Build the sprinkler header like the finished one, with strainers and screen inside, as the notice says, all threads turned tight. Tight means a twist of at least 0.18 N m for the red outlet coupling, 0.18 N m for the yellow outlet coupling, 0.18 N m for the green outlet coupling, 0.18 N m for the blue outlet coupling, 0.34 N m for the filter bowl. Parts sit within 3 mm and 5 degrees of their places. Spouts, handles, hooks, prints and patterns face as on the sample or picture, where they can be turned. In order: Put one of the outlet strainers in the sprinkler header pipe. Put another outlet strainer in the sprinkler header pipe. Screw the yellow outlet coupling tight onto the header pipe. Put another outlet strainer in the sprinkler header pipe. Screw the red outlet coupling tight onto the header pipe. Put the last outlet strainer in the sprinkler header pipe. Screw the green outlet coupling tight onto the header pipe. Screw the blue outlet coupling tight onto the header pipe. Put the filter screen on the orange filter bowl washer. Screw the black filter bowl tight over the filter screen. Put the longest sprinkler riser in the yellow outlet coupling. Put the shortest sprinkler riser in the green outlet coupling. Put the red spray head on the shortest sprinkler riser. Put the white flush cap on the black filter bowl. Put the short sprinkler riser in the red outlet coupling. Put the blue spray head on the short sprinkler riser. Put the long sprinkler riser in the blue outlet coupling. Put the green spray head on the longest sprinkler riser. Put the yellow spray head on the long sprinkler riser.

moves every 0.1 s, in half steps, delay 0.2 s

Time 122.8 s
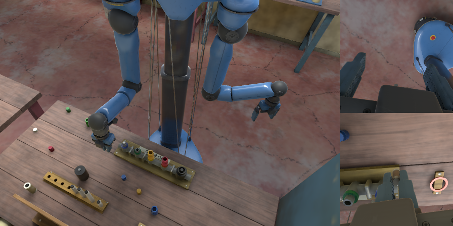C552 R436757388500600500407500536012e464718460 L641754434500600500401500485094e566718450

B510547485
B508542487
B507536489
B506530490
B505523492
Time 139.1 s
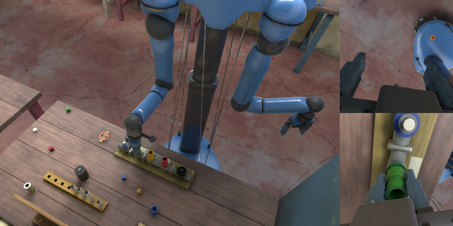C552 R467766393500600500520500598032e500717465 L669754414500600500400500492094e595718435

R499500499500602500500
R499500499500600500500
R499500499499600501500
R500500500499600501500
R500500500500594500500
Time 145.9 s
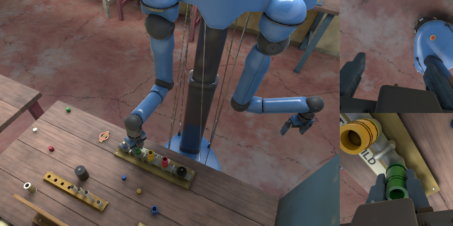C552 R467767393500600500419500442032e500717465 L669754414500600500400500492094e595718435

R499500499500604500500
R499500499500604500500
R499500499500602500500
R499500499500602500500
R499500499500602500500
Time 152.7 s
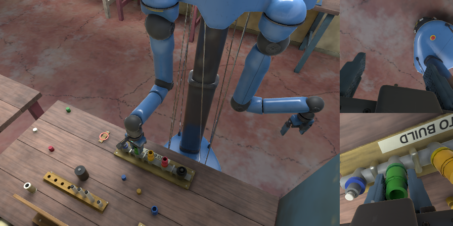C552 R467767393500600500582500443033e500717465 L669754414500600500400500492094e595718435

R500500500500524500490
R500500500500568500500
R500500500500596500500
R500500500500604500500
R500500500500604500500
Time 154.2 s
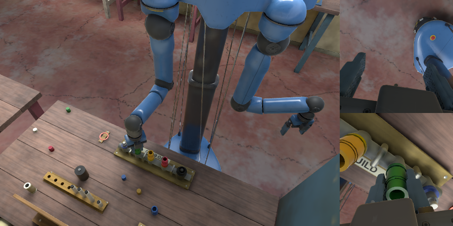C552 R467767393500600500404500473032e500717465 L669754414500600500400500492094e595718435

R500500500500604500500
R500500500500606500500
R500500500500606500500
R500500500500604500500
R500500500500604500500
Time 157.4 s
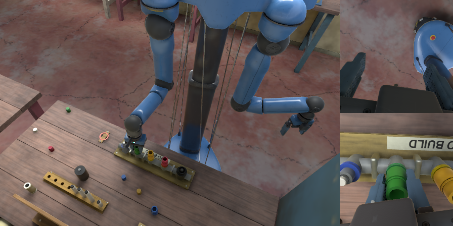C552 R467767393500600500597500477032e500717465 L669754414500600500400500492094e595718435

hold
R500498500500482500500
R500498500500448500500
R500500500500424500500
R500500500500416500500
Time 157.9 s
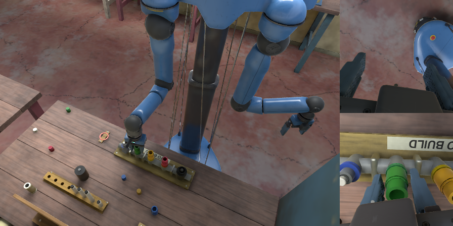C552 R467767393500600500598500481043e500717465 L669754414500600500400500492094e595718435

R500500500500416500500
R500500500500418500500
R500500500500418500500
R500498500500418500500
R499498501500436500500
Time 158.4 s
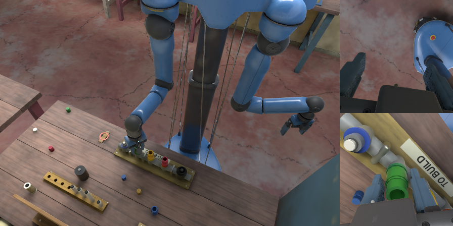C552 R467767393500600500583500555043e500717465 L669754414500600500400500492094e595718435

R499500501500470500500
hold
hold
R500500500500500500460
R500500500500500500460
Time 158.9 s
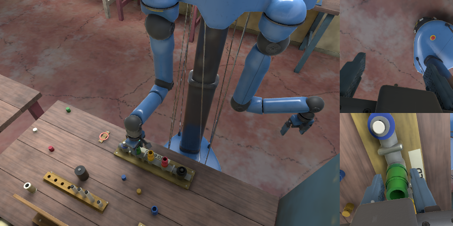C552 R467767393500600500551500586043e500717465 L669754414500600500400500492094e595718435

R500500500500500500460
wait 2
R500498500500500500490
R500498500500508500490
R500498500500546500490
R500498500500580500500
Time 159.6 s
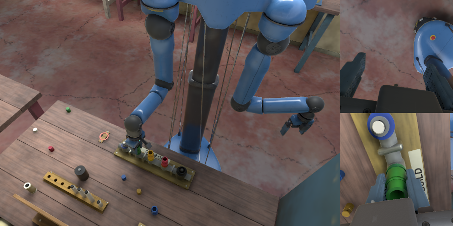C552 R467768393500600500551500586032e500717465 L669754414500600500400500492094e595718435

R500498500500560500500
R500500500500524500500
hold
R500500500500504500500
hold
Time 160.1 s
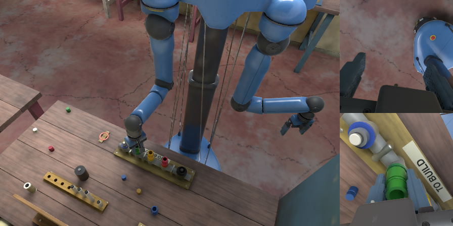C552 R467767393500600500580500560032e500717465 L669754414500600500400500492094e595718435

hold
R500500500500548500500
R500500500500586500500
R500500500500562500500
R500500500500524500500
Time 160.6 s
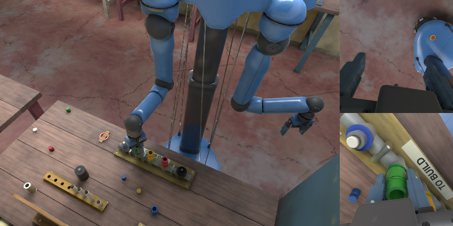C552 R467767393500600500592500539032e500717465 L669754414500600500400500492094e595718435

hold
hold
R499500501500504500533
hold
hold
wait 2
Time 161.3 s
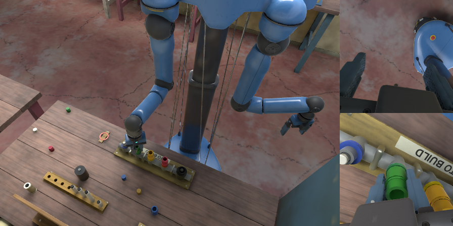C552 R467767393500600500598500522032e500717465 L669754414500600500400500492094e595718435

hold
hold
hold
R501484499
R501460499
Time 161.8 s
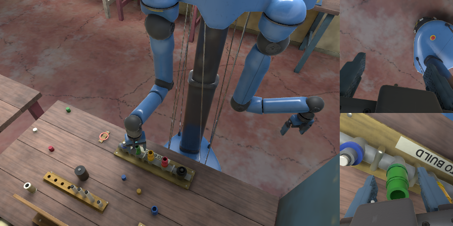C552 R467768393500600500598500521065e500717465 L669754414500600500400500492094e595718435

R489442506500504500500
R468434519500510500500
R447446532500518500500
R427474544500526500500
R417498551501532499500
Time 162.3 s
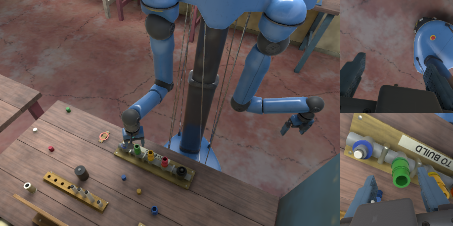C552 R463756395500600500599500517065e500717464 L669754414500600500400500492094e595718435

R413512552501532501500
R415524551501530501500
R419536549501530501500
R422546547501528501500
R426554545501526501500
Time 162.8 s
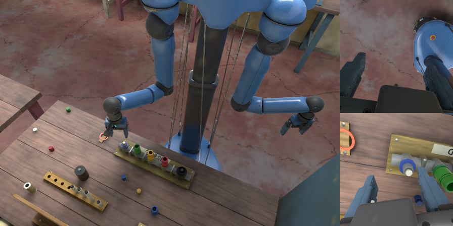C552 R442755408501600499599499489065e500718458 L669754414500600500400500492094e595718435

R431562542501524501500
R436568538501524501500
R444562532501520501500
R459546525501514501500
R475528515500508503500
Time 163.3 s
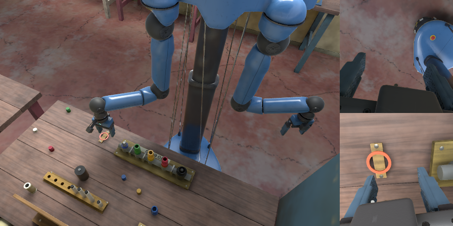C552 R422771420501600500594499465065e494718453 L669754414500600500400500492094e595718435

R490512507
hold
R501500499500500500500
hold
R500500500
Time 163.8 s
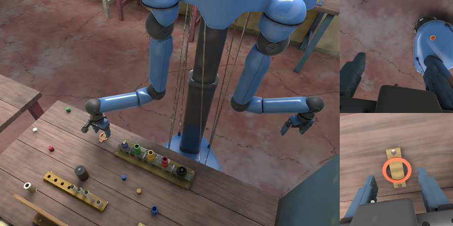C552 R416777424500600500591500458065e490718452 L669754414500600500400500492094e595718435

R500510500
R500530500
R500540500
R500534500
R500522500
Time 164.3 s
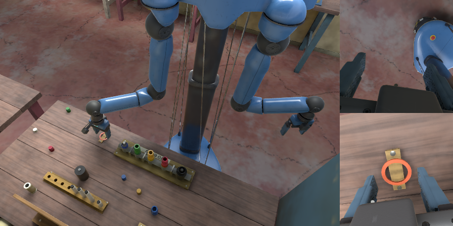C552 R416781424500600500591500458065e490718452 L669754414500600500400500492094e595718435

hold
hold
hold
hold
R500500500500500500477
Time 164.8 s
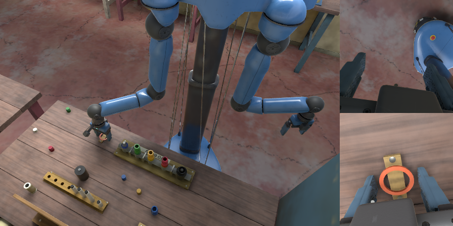C552 R416786424500600500591500458065e490718452 L669754414500600500400500492094e595718435

hold
hold
hold
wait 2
R500494500
R501470499
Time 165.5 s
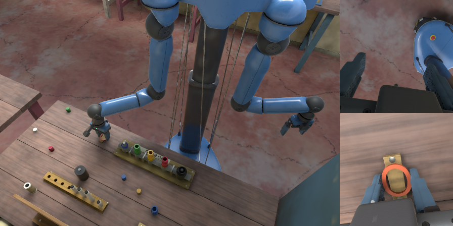C552 R416786423500600500591500458042e490718452 L669754414500600500400500492094e595718435

R503448497
R508444489500498500500
R514454483500496500500
R510474487
hold
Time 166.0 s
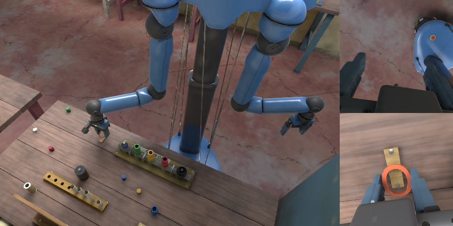C552 R416777422500600500591500459042e491718452 L669754414500600500400500492094e595718435

R500500500
hold
R500496500
R500472500
R504444496500498500500
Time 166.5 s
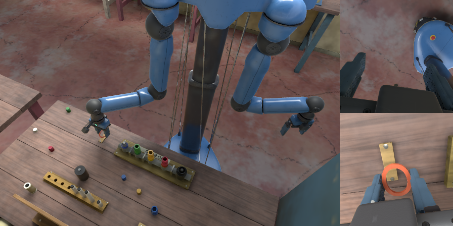C552 R418773421500600500592500460042e491718452 L669754414500600500400500492094e595718435

R524432478500492500500
R543434458500486500500
R561454442501482499500
R572478431501478499500
R577490427499476499500
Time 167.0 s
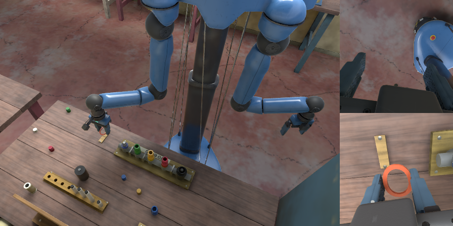C552 R423760416499600500594501465042e492718452 L669754414500600500400500492094e595718435

R577492427499476499500
R577492427499476499500
R578492425499476499500
R578492425499476499500
R577492427500476500500
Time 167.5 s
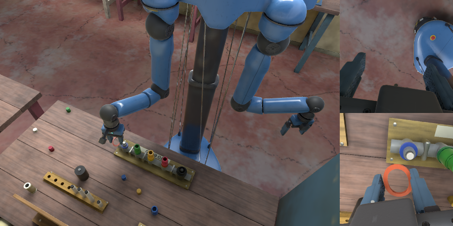C552 R443755396499600500599501487042e495718454 L669754414500600500400500492094e595718435

R578492425501476499500
R578492425500476497500
R578492428499476499500
R579492429499476499500
R587498436499476499500
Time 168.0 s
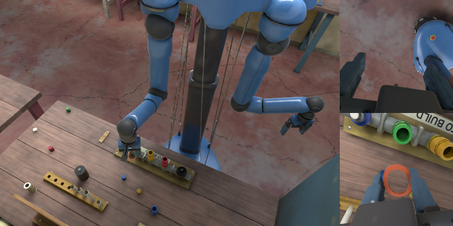C552 R465753376500600501600500510042e492718447 L669754414500600500400500492094e595718435

R592504445499476499500
R597512460499476499500
R601518476499476499500
R603526494499478499500
R601532508499480499500
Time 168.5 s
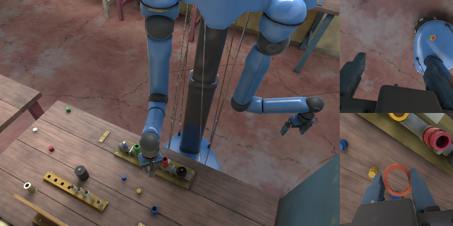C552 R489753360499600500594501533042e494716437 L669754414500600500400500492094e595718435

R597536521501482499500
R591538530501484499500
R571532527499488499500
R550524520499492499500
R526514511
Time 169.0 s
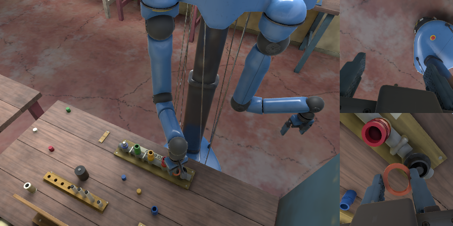C552 R518762364499600500586500551042e498717440 L669754414500600500400500492094e595718435

hold
R500500500
hold
R500502500
R500510500
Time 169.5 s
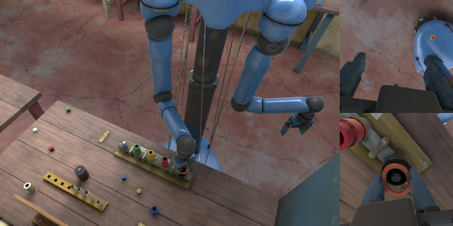C552 R523765366500600500585500553042e499717441 L669754414500600500400500492094e595718435

R500516500
R500516500
R500512500
hold
hold
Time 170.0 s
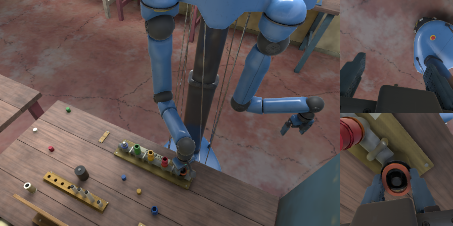C552 R523768366500600500585500553042e499717441 L669754414500600500400500492094e595718435

hold
R500500500500500500511
hold
hold
hold
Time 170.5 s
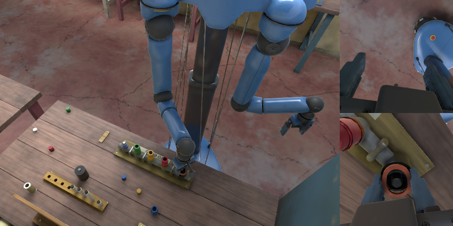C552 R523768366500600500585500553045e499717442 L669754414500600500400500492094e595718435

hold
R500502500
R500504500
R500504500
hold
hold
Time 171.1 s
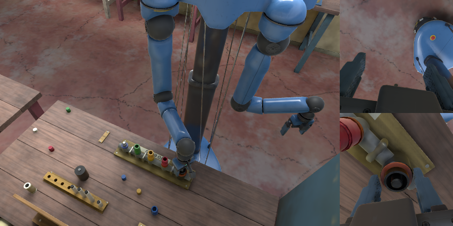C552 R523769366500600500585500553053e499717442 L669754414500600500400500492094e595718435

hold
R500498500500500500508
hold
hold
hold
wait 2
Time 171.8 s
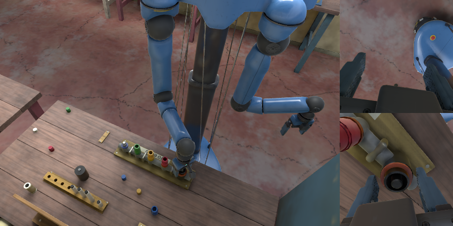C552 R523769366500600500585500553061e499717442 L669754414500600500400500492094e595718435

R500486500500498500500
R499460499500496500500
R493454493500488500500
R487468485500476500500
R484486479500468500500
R483496475501464501500
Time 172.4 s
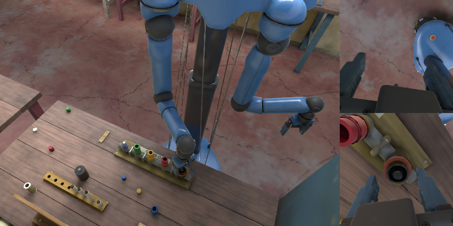C552 R522763365500600500582500557061e499717440 L669754414500600500400500492094e595718435

R483500475501464501500
R483502478500466500500
R483502478500466500500
R483502478500464500500
R483504478500464500500
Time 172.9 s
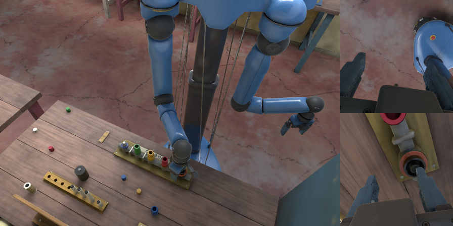C552 R518761359500600500559500580061e499716435 L669754414500600500400500492094e595718435

R484504476500466500500
R483502475500466500500
R483504478500464500500
R483504478499464499500
R483506478500466500500
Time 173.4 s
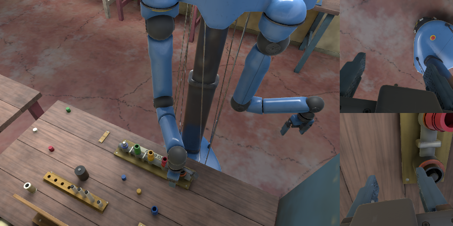C552 R513762352500600501529499596061e499715429 L669754414500600500400500492094e595718435

R483506478499466501500
R483504475499466501500
R483504478500466500500
R483506478500464500500
R483506478500464500500
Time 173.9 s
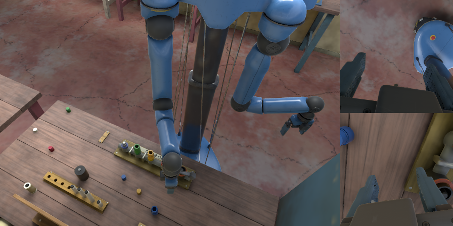C552 R508764345500600500495500600061e498713424 L669754414500600500400500492094e595718435

R483506478500466500500
R484506476500466500500
R483506478500464500500
R481504476500464500500
R483506478500466500500
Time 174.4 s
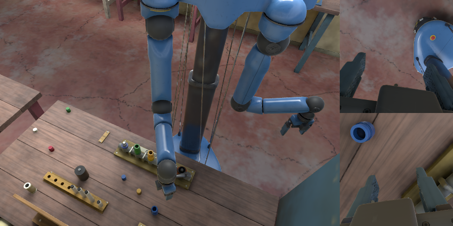C552 R503766339500600501462500592061e497711418 L669754414500600500400500492094e595718435

R484506476500466500500
R484506476499466501500
R483506478497466500500
R483508478500464500500
R483506478500464500500
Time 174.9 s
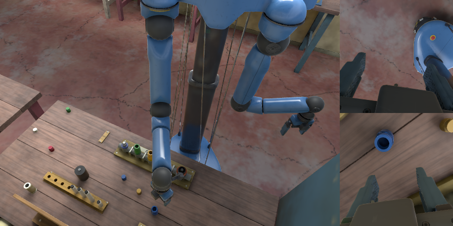C552 R499767332500600500433500574061e496708412 L669754414500600500400500492094e595718435

R483506478500466500500
R483506478500466500500
R484506476500466500500
R485504478500470500500
R488504486500478500500
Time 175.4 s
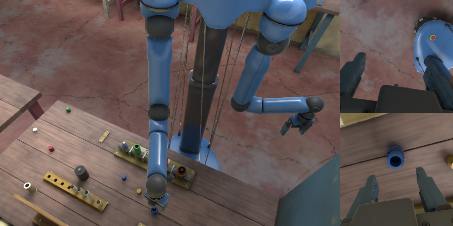C552 R494769326500600500412500547061e494704405 L669754414500600500400500492094e595718435

R491502492499486501500
R497500497
hold
hold
hold
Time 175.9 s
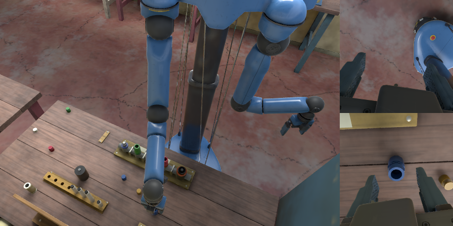C552 R491771322499600500405499530061e493701401 L669754414500600500400500492094e595718435

R500518500500500500490
R499538501
R499546501
R500546500499500499500
R501538501
R501526501
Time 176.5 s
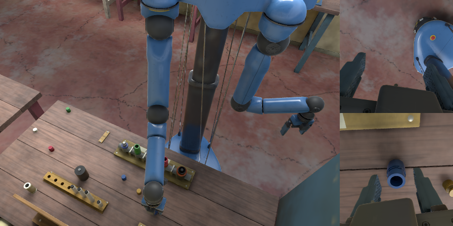C552 R491777322499600500405499530051e493700400 L669754414500600500400500492094e595718435

R500512500500500500500
R500502500
hold
hold
R500500500500500500460
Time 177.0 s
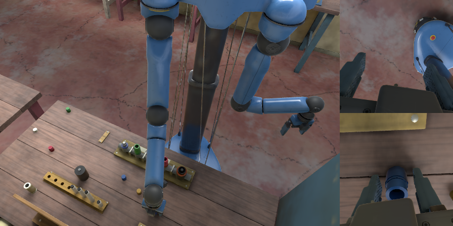C552 R491784322500600500405500530051e493699398 L669754414500600500400500492094e595718435

R500500500500500500460
R500498500500500500460
hold
R500500500500500500460
hold
R500488500
R499466501
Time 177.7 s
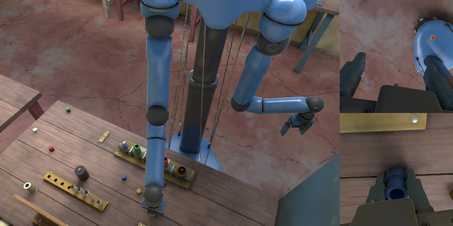C552 R491783322500600500405500530032e493699398 L669754414500600500400500492094e595718435

R502450516500494500500
R506444542500484500500
R510454568500476500500
R510470582500472500500
R511482586503468500500
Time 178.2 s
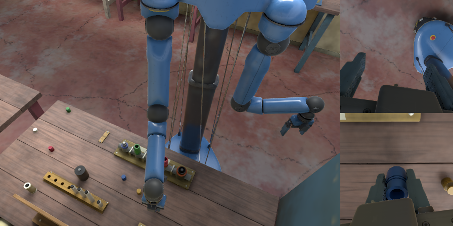C552 R492774326500600500403500525032e494704406 L669754414500600500400500492094e595718435

R511488586503468500500
R510490576500472500500
R508492558500478500500
R506496534503486500500
R503498514
